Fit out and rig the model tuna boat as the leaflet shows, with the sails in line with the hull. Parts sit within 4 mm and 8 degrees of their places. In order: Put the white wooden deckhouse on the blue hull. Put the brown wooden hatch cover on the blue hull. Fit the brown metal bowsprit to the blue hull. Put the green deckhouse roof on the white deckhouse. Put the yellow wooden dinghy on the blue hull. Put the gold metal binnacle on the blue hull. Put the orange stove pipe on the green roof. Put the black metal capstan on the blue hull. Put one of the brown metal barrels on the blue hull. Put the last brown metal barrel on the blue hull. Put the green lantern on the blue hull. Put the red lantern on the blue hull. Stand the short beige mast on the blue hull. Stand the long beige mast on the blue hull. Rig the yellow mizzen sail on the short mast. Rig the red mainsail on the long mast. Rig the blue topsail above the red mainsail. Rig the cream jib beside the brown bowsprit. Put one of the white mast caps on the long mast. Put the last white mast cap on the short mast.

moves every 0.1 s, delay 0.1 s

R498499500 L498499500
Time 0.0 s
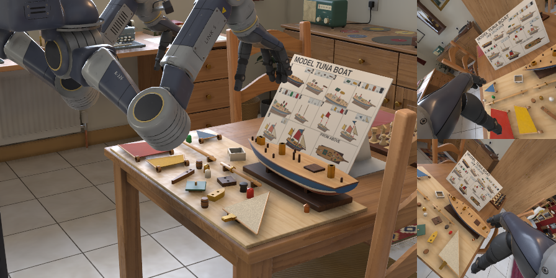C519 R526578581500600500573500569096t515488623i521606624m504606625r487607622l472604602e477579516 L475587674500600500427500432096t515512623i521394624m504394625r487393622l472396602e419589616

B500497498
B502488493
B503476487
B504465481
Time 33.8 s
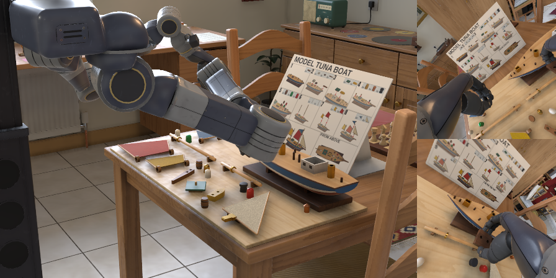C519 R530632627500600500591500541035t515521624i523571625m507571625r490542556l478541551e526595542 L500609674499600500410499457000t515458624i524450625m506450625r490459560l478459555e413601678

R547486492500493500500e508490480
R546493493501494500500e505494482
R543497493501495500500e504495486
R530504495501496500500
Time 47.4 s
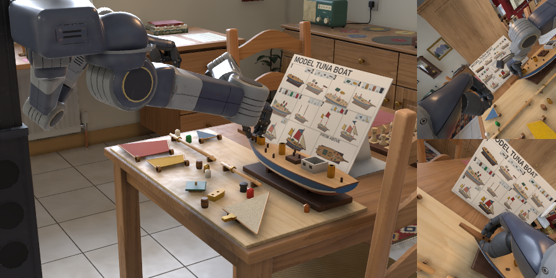C519 R530635664499600504583498556010t516536624i523561625m507561625r490542556l478542551e518585567 L473596680533594510410534473000t515458624i524450625m506450625r490459560l478459555e385617663

hold
R500503499
R499506499t500510497i500494498m499495498
R499504499t500503499i500498499m500498499
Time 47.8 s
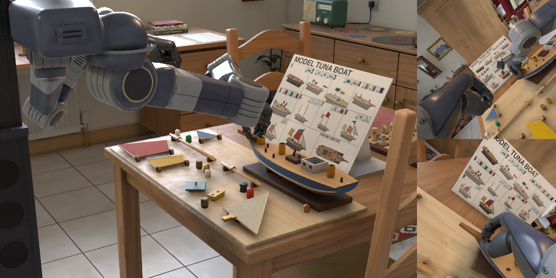C519 R530637664499600504583498556010t516536624i523561625m507561625r490542556l478542551e518586567 L473596680533594510410534473000t515458624i524450625m506450625r490459560l478459555e385617663

Rt500499500i500501500m500501500
Rt500498500i499503500m500502500
Rt500497500i500503500m500503500
hold
Rt500498500r500500501l500500501
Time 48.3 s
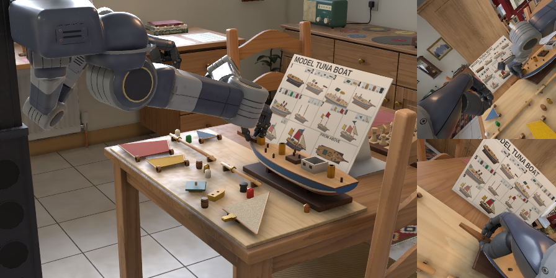C519 R530637664499600504583498556015t516533624i523564625m506563625r490542556l478542551e517586568 L473596680533594510410534473000t515458624i524450625m506450625r490459560l478459555e385617663

Rt500498500r500500503l501498503
Rt500497500m500501500r500499503l501497504
Rr500498506l500499504
Rl500500503
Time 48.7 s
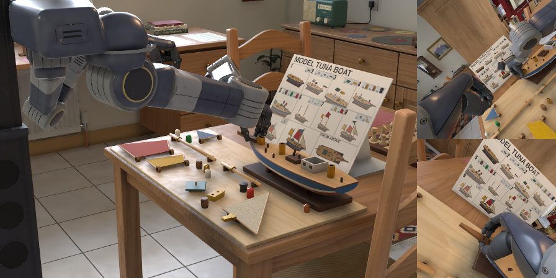C519 R530637664499600504583498556020t515530624i523565625m506565625r490542559l479539555e517586568 L473596680533594510410534473000t515458624i524450625m506450625r490459560l478459555e385617663

Rr500500504l500500503
Rr500500502
Rr500500502l500500502
R500492499r500500502l501500501
R500484499l501500501
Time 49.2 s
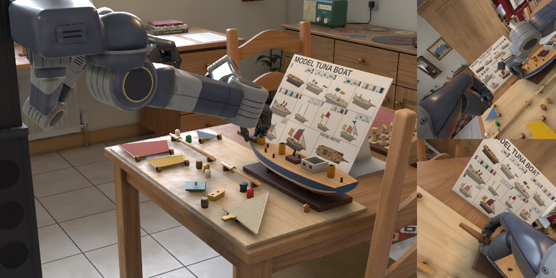C519 R530637664499600504583498556021t515529624i523565625m506565625r490540565l478540558e517586568 L473596680533594510410534473000t515458624i524450625m506450625r490459560l478459555e385617663

R499478498r500500501
R497478496500498500500t500497500i501503500m500503500e505489498
R491486488500494500500e510494488
R483497479499489500500t500495500i500505500m500505500
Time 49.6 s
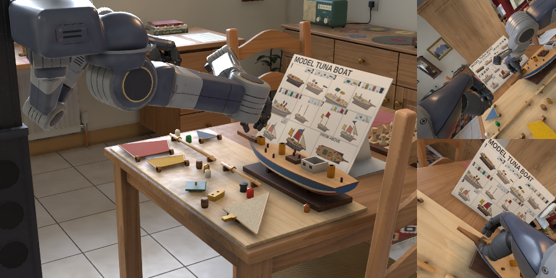C519 R530629664499600505582498557022t515528624i523565625m506566625r490540566l479539559e519583567 L473596680533594510410534473000t515458624i524450625m506450625r490459560l478459555e385617663

R479504475499486500500
R478507474500485500500t500495500i500505500m500504500
R477509473500484499500m500503500
R477509473499484499500t500495500i500504500m500504500e508509474
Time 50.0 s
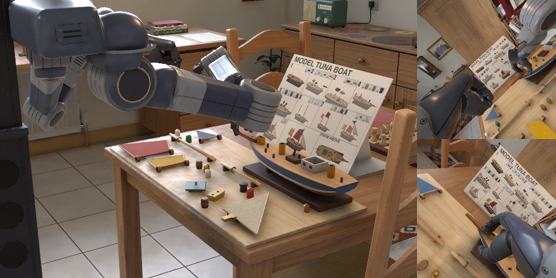C519 R522630654499600504570498571033t515523624i524571625m506571625r490540566l479539559e524586557 L474596680533594510410534473000t515458624i524450625m506450625r490459560l478459555e385617663

R478509474499485500500i500504500m500504500e507507475
R478509474499485501500t500496500i500504500m500504500e506507475
R477509473499484500500t500496500i500504500m500504500
R477508473499484500500t500496500i500504500m500504500
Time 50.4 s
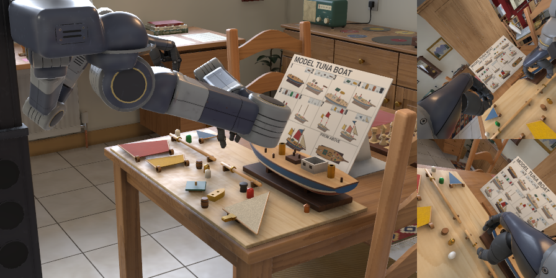C519 R512634643499600503551498586043t515518624i524576625m506576625r490540566l479539559e527590545 L473596680533594510410534473000t515458624i524450625m506450625r490459560l478459555e385617663

R478509474499485500500t500495500i500504500m500504500
R478509474499485500500i500503500m500503500e502505477
R477509474499485500500t500495500i500504500m500504500e502502478
R477509474499485500500e502501478
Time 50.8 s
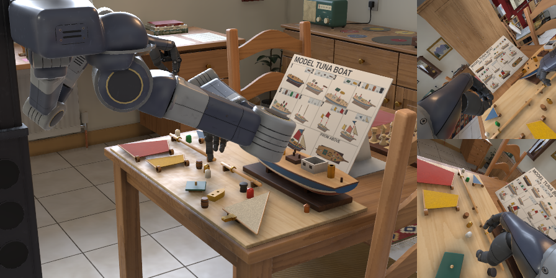C519 R502638632500600501530499595053t515513624i524581625m507581625r490540566l479539559e528594534 L473596680533594510410534473000t515458624i524450625m506450625r490459560l478459555e385617663

R478509474499485500500t500495500i500505500m500505500e501502479
R480510476499486500500t500497500i500503500m500503500e500502481
R486514484500490500500i500503500m500503500e499503487
R494516492e497506493
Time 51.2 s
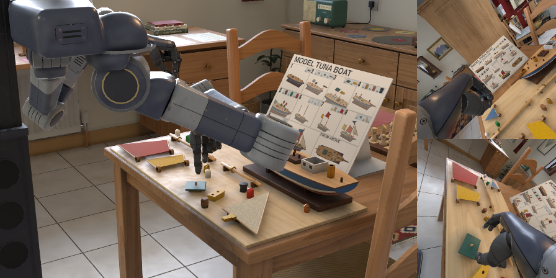C519 R493643621500600500508500600063t515508624i524586625m507586625r490540566l479539559e528594525 L474596680533594510410534473000t515458624i524450625m506450625r490459560l478459555e385617663

R498511497500499500500
hold
hold
hold
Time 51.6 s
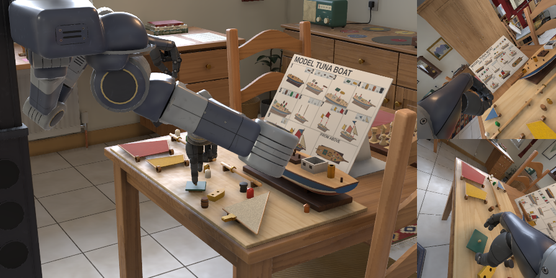C519 R491647619500600500504500600064t515507624i524587625m507587625r490540566l479539559e527596523 L474596680533594510410534473000t515458624i524450625m506450625r490459560l478459555e385617663

R499505499
R499510499t500501500i500499500m500499500
R499512499499501500500
R500512499t500502500m500500501
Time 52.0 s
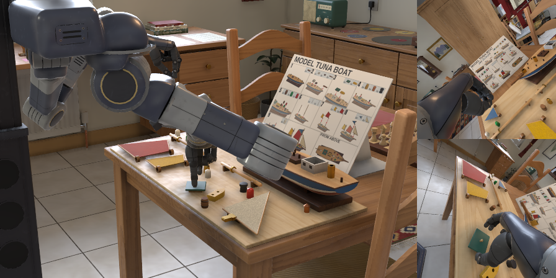C519 R491650619500600500504500600064t515508624i524587625m507587625r490540566l479539559e527598523 L474596680533594510410534473000t515458624i524450625m506450625r490459560l478459555e385617663

R499512499500500500500i500498500m500498500
R499511499
R500506499
hold
